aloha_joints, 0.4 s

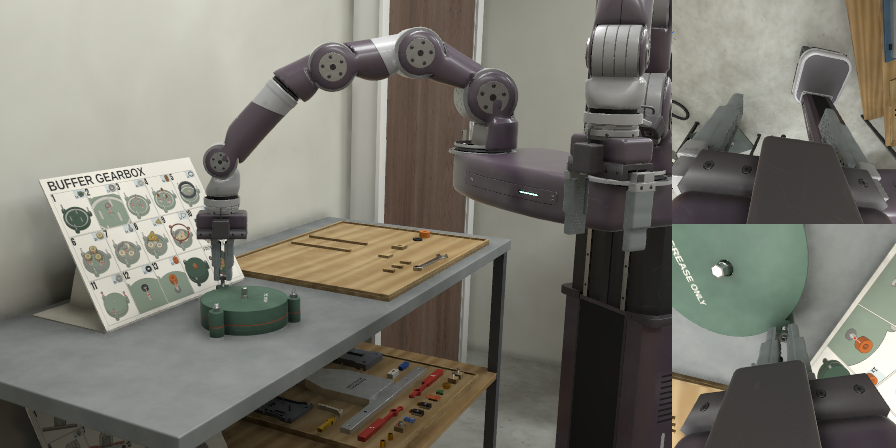R joints 20 60 27 50 0 42 -90, 536 -365 72, 0 0 -100, 93 -36 0, 12. L joints 39 -1 19 133 0 28 -39, 248 340 274, 0 0 -100, 0 -100 0, 94. Torso joints 858. Base. Camera 973 1089 483, -41 -89 -20, -91 42 1
[0.684, -0.012, 0.332, 2.326, 0.000, 0.495, -0.685, 1.00, 0.355, 1.050, 0.472, 0.879, 0.001, 0.740, -1.564, 0.13, 0.858, 0.000, 0.000, 0.000]

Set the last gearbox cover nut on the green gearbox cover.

[0.684, -0.011, 0.332, 2.326, 0.000, 0.495, -0.685, 1.00, 0.355, 1.067, 0.468, 0.869, 0.001, 0.737, -1.564, 0.07, 0.858, 0.000, 0.000, 0.000]
